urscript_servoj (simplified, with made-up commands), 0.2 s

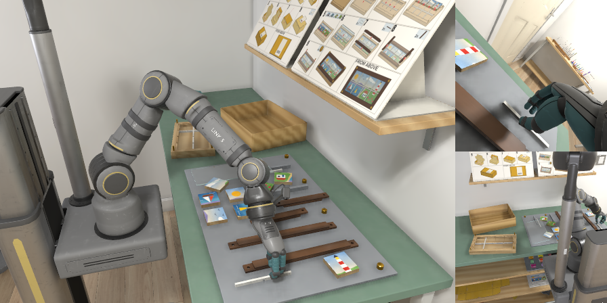R joints -15 33 -57 107 -6 32 61, 402 -314 41, 0 0 -100, 1 -100 0, 16, tips 13 25 104, 18 53 105, 3 54 105. Torso joints 439. Base. Camera 184 -862 631, 19 87 -45, 97 -23 -3
servoj([-0.2563, 0.5697, -0.9954, 1.8733, -0.1057, 0.5551, 1.0703])
rq_move(206)
set_thumb([0.013, 0.025, 0.104])
set_index([0.018, 0.053, 0.105])
set_middle([0.003, 0.054, 0.105])
set_torso([0.439])
set_base([0.000, 0.000, 0.0000])

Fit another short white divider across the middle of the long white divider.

servoj([-0.2544, 0.5732, -0.9928, 1.8741, -0.1045, 0.5499, 1.0709])
rq_move(207)
set_thumb([0.013, 0.026, 0.104])
set_base([0.000, 0.000, -0.0001])
